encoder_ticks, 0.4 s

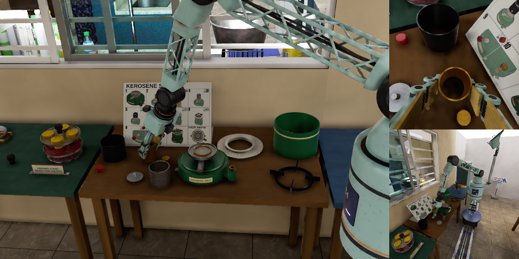R joints 31 67 94 -1 -8 0, 866 -493 59, 40 -23 -89, -50 -86 0, 62. Torso joints 271. Base. Camera 439 1021 1041, 13 -86 -50, -99 -12 -5
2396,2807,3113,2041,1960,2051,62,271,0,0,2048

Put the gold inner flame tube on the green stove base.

2403,2734,3196,2036,1957,2059,59,271,0,0,2048
